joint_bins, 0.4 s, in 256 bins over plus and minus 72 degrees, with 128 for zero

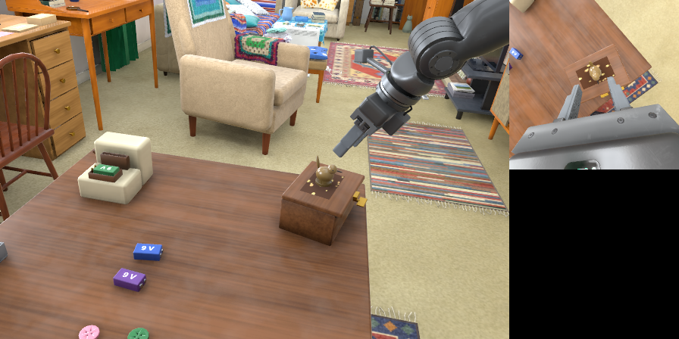R joints -49 -35 -118 115 -62 29 40, 143 -591 182, 16 -46 -87, -95 -32 0, 50. Camera 677 -123 511, -50 -71 -50, -84 55 5

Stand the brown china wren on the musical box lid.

139 132 141 129 139 133 119 115
